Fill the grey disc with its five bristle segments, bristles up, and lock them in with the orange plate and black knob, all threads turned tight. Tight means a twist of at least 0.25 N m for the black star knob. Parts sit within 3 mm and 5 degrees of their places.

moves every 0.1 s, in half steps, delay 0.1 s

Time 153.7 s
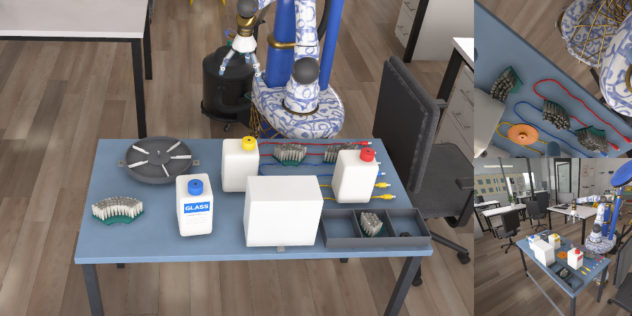C539 R520748685500600499596500527142t500418647i571541647m429541647e575685745

hold
R503506492500504500500t500506500i495497500m505497500
R509514479500512500500t500512500i490494500m510494500
R518530455500526500500t500511500i490494500m510494500
R529548428500542500500t500509499i491495499m509495499
R529562408500552500500t500506500i491495500m509495500
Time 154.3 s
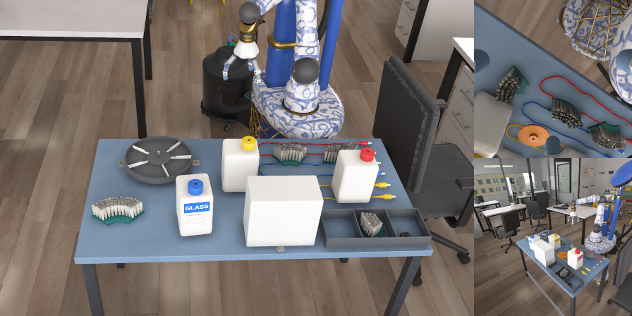C539 R523753678500600499599500514124t500430647i561535647m439535647e576684741

R523568401500556500500t500505500i490495500m510495500
R510572398500558500500t500506500i490494500m510494500
R490572397499560502500t500507500i490494500m510494500
R469574401499560502500t500508500i490494500m510494500
R455576408497560500500t500508500i490494500m510494500
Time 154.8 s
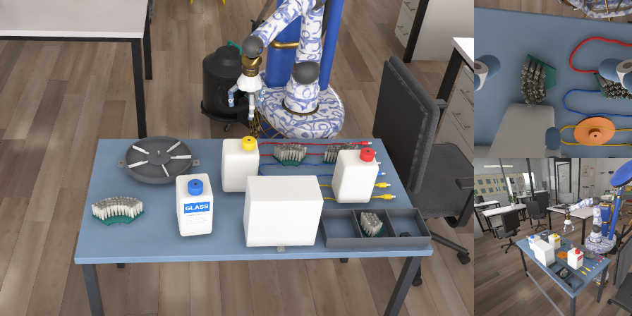C539 R525772651500600501592500462096t500439647i547527647m453527647e580682708

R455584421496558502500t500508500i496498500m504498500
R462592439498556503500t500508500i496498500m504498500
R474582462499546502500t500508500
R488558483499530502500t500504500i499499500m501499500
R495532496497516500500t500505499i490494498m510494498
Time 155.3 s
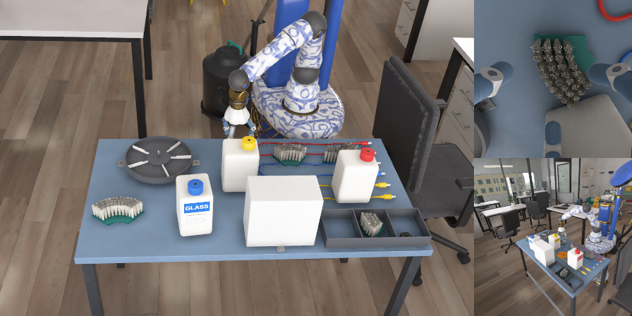C539 R516794634500600501564501423077t500452647i539523647m461523647e577695674

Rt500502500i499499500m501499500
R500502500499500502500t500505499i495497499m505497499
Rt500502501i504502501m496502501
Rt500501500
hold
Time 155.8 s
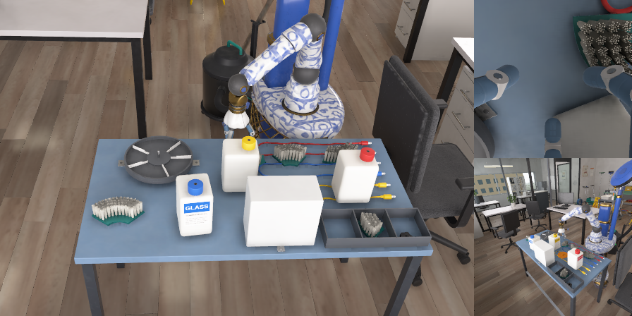C539 R516797634500600500561500421068t500456647i536521646m464520646e577696672

R513500500
R530504501
R546512500
R557522499
R544536499
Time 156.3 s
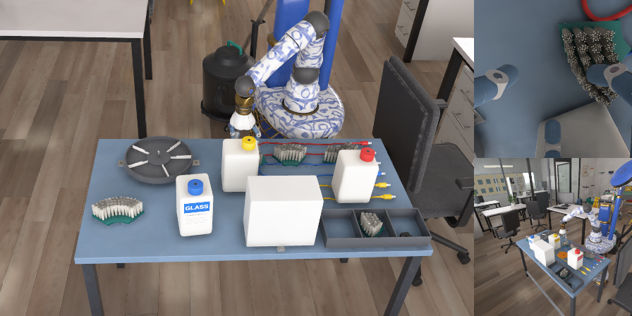C539 R523799634499600500561500421072t500456646i538522647m462522647e580695674

R520548501t500501501i499499500m501499500
R504546501t500507500i495498501m506497500
R498546499t500505500i498499504m505498500
R496542499t500506500m505497500
Rt500505500m505497500
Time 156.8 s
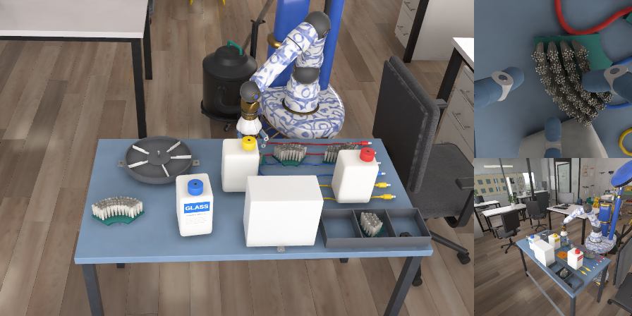C539 R529803634504600500561497421061t500461647i533519639m466520647e580695673

Rt500505500m505497500
R491536498t500505500m505497500
Rt500505500m505497500
Rt500505500m505497500
Rt500505500m505497500
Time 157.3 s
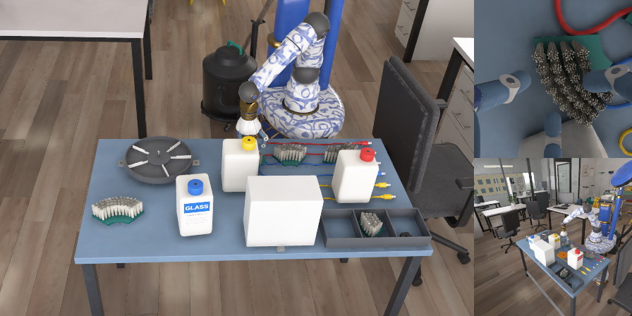C539 R529803634505600500561497421051t500469647i533519638m473516647e580695673

Rt500505500i504503509m505497500
Rt500505500i504503508m505497500
Rt500505500m505497500
Rt500505500i504503508m505497499
Rt500505500m505497500
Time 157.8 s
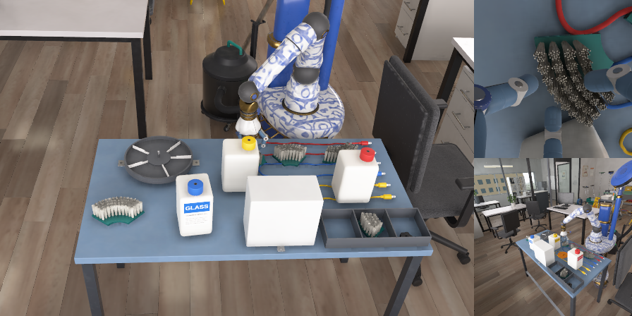C539 R528804634505600500561497421042t500476647i534520638m480512647e579696673

Rt500505500m505497500
Rt500505500m504497500
Rt500505500m505497500
Rt500505500m505497500
Rt500505500m505497500
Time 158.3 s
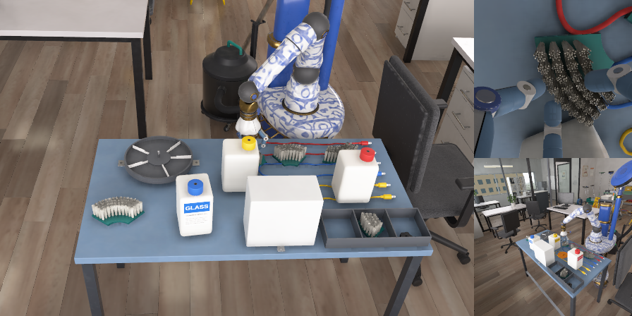C539 R528804634505600500561497421032t500484647i534520638m486508647e579696673

Rt500505500m501500500
Rt500502499i501501508m504498498
Rt500504498i497499508m508496496
Rt500506496i495497507m510495494
hold
Ri494497507m509496495
hold
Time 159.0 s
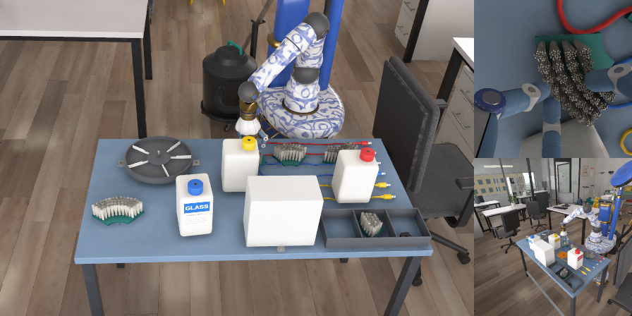C539 R528804634505600500561497421026t500488646i535520638m490504646e579696673

hold
Rt500503499i496498505m505499498
Rt500501500i498499502m501500500
Rt500499500i500500501m499502500
Rt500498500i500500502m498502500
Rt500497500i501500504m497503500
Rt500497500i501501506m497503501
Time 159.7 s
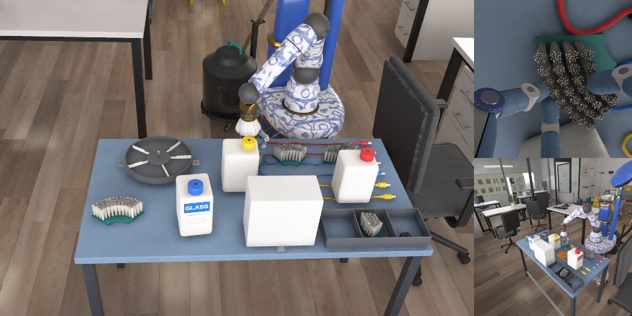C539 R528805634504600500561498421028t500487646i536520633m489503645e580696672

Rt500487500i507504511m489509501
Rt500477500i512507514m481513501
Rt500475501i524514516m479514501
Rt500478500i532519513m479513500
Rt500487500m486509500
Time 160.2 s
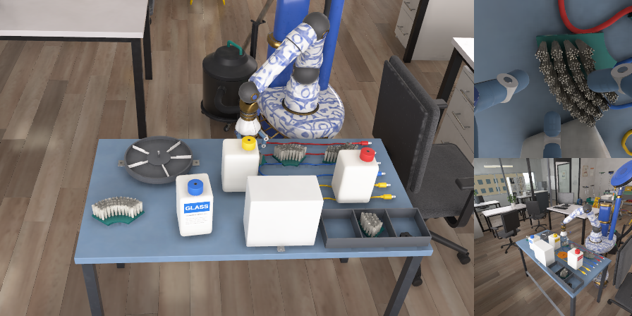C539 R528804634504600500561497421060t500463646i537521638m470516647e580696673

Ri529517508
Ri530517505
Ri531518503
R507538501i532518502
R508518499i534519501e527500498
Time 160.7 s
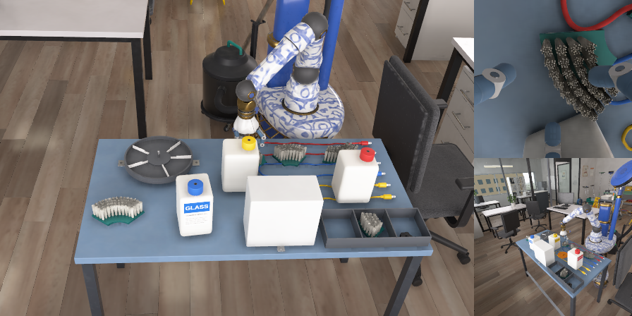C539 R527802634506600500561496421076t500453646i538522643m460523646e578696673

R508496499i536520500e531492509
R506476499e526486518
R499454502i497499500
R497472500i487493502
R498492499i485492502
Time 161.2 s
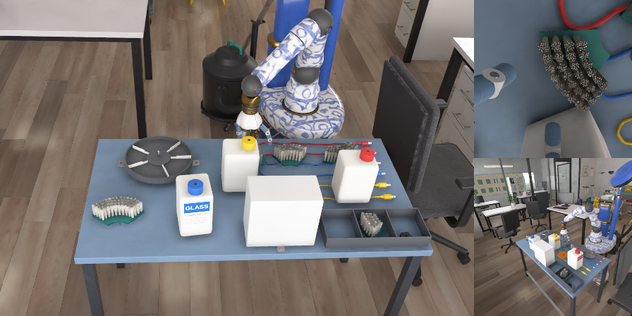C539 R528796634500600500561500421099t500453646i569540645m459523646e583693676

Ri490494501
Ri494496500
Ri495497500
Ri496497500
R502498501t500502500i498499500m502499500
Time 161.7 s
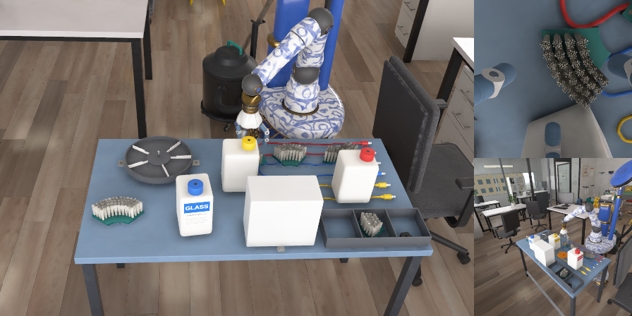C539 R528796634500600500561500421088t500453646i554531646m459523646e583693677

R509482502500502500500t500503500i494497500
R515470504500504500500i490494500
R516494505500506500500i489494500
R516526505500506500500i489494500
R510526503500504500500t500503500i498499500m504498500
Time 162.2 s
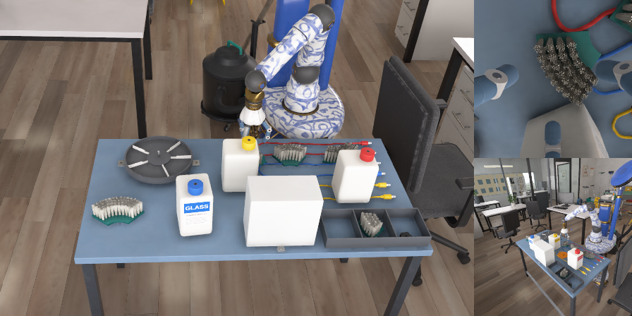C539 R531794635500600500558500419077t500456646i544525646m461522646e585691680

Rt500507500i495497500m509495499
Rt500500501i497498500m501500500
Rt500498500i497498500m498501500
R500504500t500496500
R500518500
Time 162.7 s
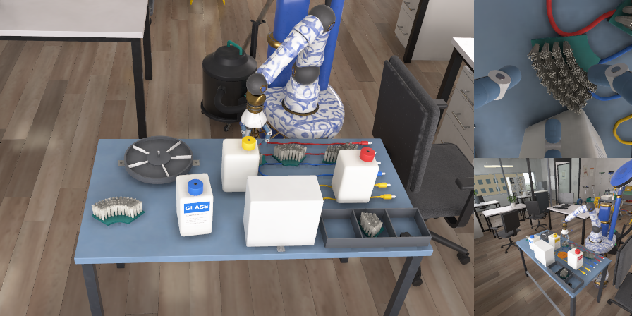C539 R531796635500600500557500418070t500457647i538522646m464521646e585691680

R498532499
R498546499
R500550500t500503500i498499500m502499500
R502538501t500508500i493496500m507496500
R500520500t500512500i490494500m510494500
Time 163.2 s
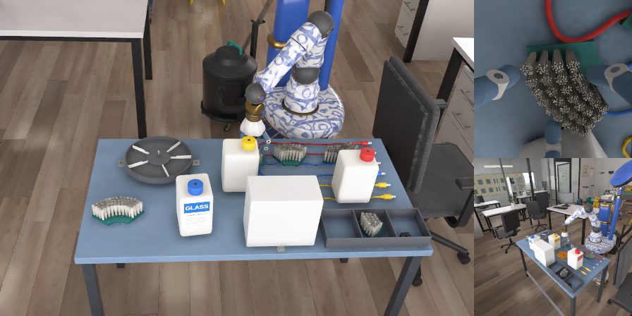C539 R531806635500600500557500418070t500457647i538522647m463521646e583694674

R500508500t500511500i490494500m509495500
Rt500501499i498498499m502499499
Rt500502498i494496497m504498498
Rt500503498i493496497m505498498
Rt500507499i490494498m508497499
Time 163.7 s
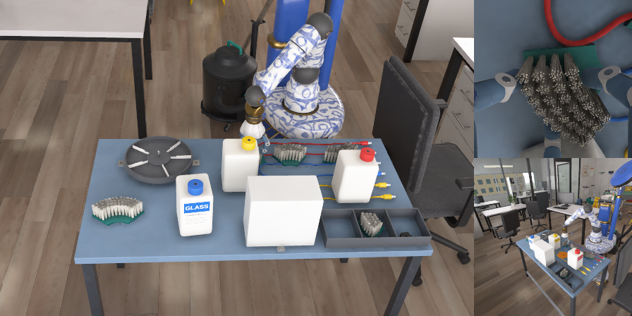C539 R531808635500600500557500418056t500464646i532519646m470517646e583695673

hold
Rm507498499
Ri491494498m507498498
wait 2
R500494500e504496495
R500482500e504484495
R500468500e501468498
R499456502e502458501
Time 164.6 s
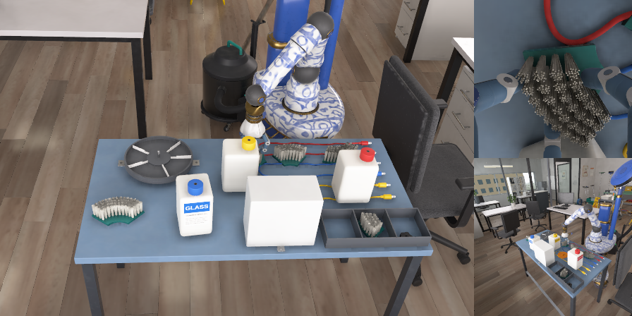C539 R531806635500600500557500418054t500466646i532519646m471516646e583694673

R500446500e501452506
R500448500e501454506
R500454500i491493498m507499499e500458503
R500458500e500460500
R500458500e500458500
